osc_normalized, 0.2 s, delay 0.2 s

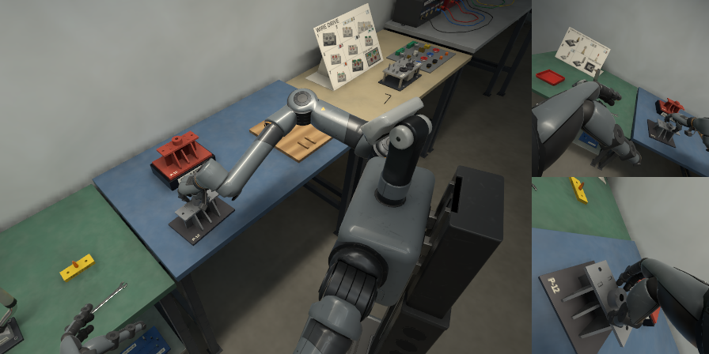R 635 11 90, 5 -30 -95, 99 14 1, 51, tips 17 13 124, 27 82 125, 6 80 125, -13 40 66. L 459 484 307, 12 -85 -50, -98 -19 9, 96, tips 17 13 122, 29 -106 123, 6 -107 125, -18 -107 121. Base. Camera 49 585 954, 34 -62 -70, -90 -44 -4

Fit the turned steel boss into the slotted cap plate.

[-0.002, 0.002, 0.061, 0.000, 0.000, 0.000, -0.07, 0.000, 0.000, 0.000, 0.000, 0.000, 0.000, 0.000, 0.000, 0.000, 0.000, 0.000, 0.000, 0.000, 0.000, 0.000, 0.000, 0.000, 0.000, -1.00, 0.000, 0.000, 0.000, 0.000, 0.000, 0.000, 0.000, 0.000, 0.000, 0.000, 0.000, 0.000, 0.000, 0.000, 0.000]
